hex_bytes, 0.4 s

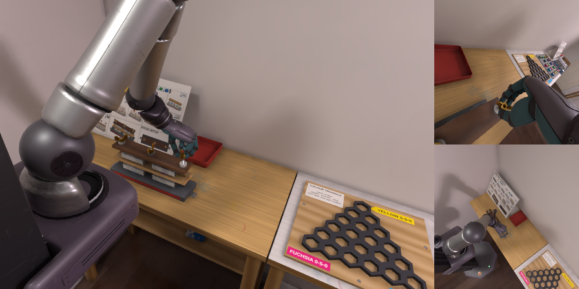R -66 536 730, 1 100 0, 98 -1 18, 9, tips 16 32 124, 24 56 125, 6 57 125, -11 43 56, -22 42 51. Base. Camera 700, 5 56 83, 100 -8 0

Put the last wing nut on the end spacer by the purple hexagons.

7FD80D809800800800FFF800800800800800800800800800800800800800800800800800800
